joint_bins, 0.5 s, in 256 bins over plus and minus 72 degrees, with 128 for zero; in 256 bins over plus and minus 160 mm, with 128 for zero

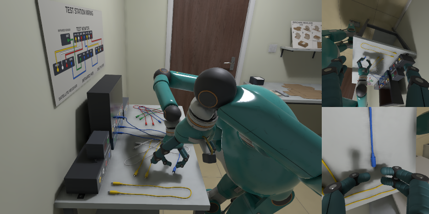R joints 125 32 -90 112 97 -61 -59, 342 104 37, -8 21 -97, -95 28 14, 20, tips 0 -19 130, 12 18 130, -12 18 130. L joints 144 123 -85 110 -48 102 44, 350 386 298, 12 -41 -90, 96 26 1, 126, tips 0 75 145, 12 -74 147, -12 -74 147. Torso joints 383. Base. Camera 418 820 613, -1 -92 -38, -100 0 4

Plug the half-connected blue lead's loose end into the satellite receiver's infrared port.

125 132 122 136 119 135 133 40 128 128 128 128 128 128 128 128 128 128 128 129 128 128 129 128 255 128 128 128 128 128 128 128 128 128 127 128 128 128
